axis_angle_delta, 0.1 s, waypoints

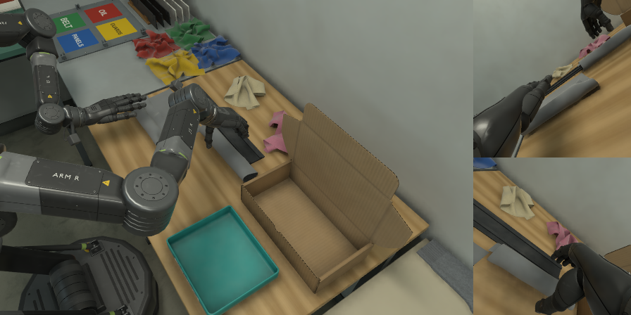R 578 -143 87, 0 0 -100, 100 3 0, 84, tips 15 -3 124, 21 96 126, 3 97 125, -13 97 122, -28 97 106. L 369 115 33, 50 1 -87, -87 -1 -50, 27, tips 56 -104 74, 26 -139 102, 5 -154 102, -18 -145 97, -39 -121 88. Base. Camera 211 -774 841, 36 55 -76, 84 -55 0

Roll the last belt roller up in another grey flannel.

right gripper: 8.4; thumb: 0.0 0.0 0.0; index: 0.0 0.0 0.0; middle: 0.0 0.0 0.0; ring: 0.0 0.1 0.0; little: 0.0 0.0 0.1
left position: 0.0 0.0 -4.0; rotation: 0.16 0.99 -0.05 0.4; gripper: 2.7; thumb: 0.0 0.0 0.1; index: 0.0 -0.1 -0.2; middle: 0.0 0.0 0.0; ring: 0.0 0.1 0.1; little: 0.0 -0.2 -0.3
base: 0.0 0.0 0.0
